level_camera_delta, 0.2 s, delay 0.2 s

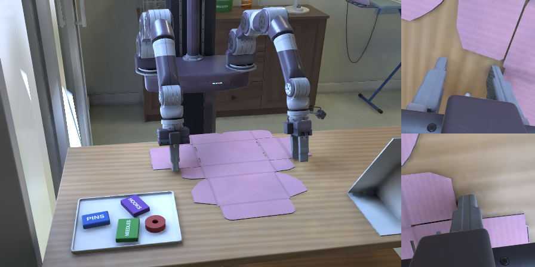R -73 734 1189, 6 94 -34, -98 0 -18, 0. L 330 727 1247, 7 94 -34, -18 35 92, 52. Base. Camera 1514, 0 46 89, 100 -1 0

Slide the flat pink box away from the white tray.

R499507501500500500500 L500507500500500500500 B500500500
